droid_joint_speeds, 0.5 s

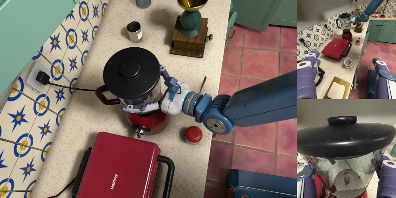R joints 139 7 103 23 46 72, 751 -338 294, 92 -33 -23, -34 -94 0, 126, tips 0 -79 143, 12 73 146, -12 71 147. L joints 172 50 102 16 -56 -12, 542 252 388, 32 -82 -47, -95 -29 -15, 126, tips 0 75 145, 12 -74 147, -12 -74 147. Torso joints 771. Camera 618 -92 821, 18 -36 -92, -98 -17 -12

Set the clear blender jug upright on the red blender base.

[0.10, -0.04, 0.19, 0.01, 0.08, 0.05, 0.00, 0.000, -0.029, -0.020, 0.000, 0.036, -0.023, 0.000, 0.037, -0.022, 0.00, 0.00, 0.00, 0.00, 0.00, 0.00, 0.00, 0.000, 0.000, 0.000, 0.000, 0.000, 0.000, 0.000, 0.000, 0.000, 0.000]
